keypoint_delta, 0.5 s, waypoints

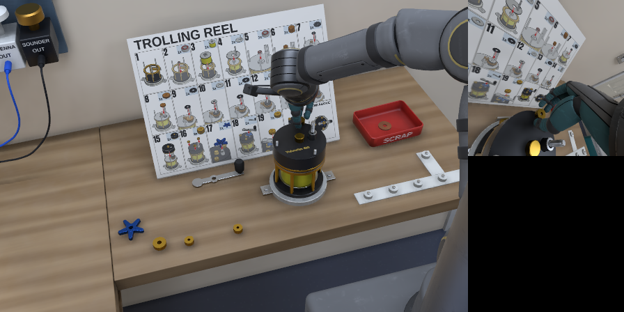R 93 696 799, 0 100 0, 41 0 91, 20, tips 11 22 104, 20 54 105, 4 55 105. Base. Camera 1658, -4 70 71, 100 6 0

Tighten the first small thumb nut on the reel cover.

R498501499550499502454500492t502501500i500502500m501501500 B500500500
